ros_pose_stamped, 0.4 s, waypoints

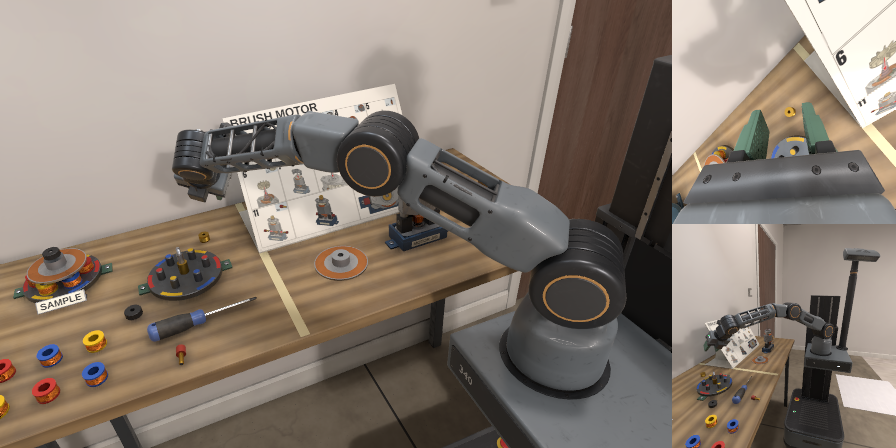R 480 -569 155, -8 -71 -70, -85 42 -32, 43. Base. Camera 524 360 634, -27 -79 -56, -93 36 -6
pose: {position: {x: 0.4798, y: -0.5689, z: 0.1554}, orientation: {x: 0.437, y: -0.813, z: 0.315, w: 0.221}}
gripper: {position: 0.0431}
base: {forward: 0.0000, left: 0.0000, turn_left: 0.000}

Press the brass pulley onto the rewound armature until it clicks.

pose: {position: {x: 0.5003, y: -0.5895, z: 0.1158}, orientation: {x: 0.606, y: -0.668, z: 0.356, w: 0.244}}
